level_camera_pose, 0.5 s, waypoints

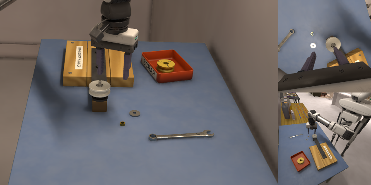R -31 560 1083, 0 100 0, -96 0 27, 59. Base. Camera 679, 3 50 87, 100 -7 0
R492640521500600500404500527059 B500500500

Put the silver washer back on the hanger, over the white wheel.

R508657518500600500404500527042
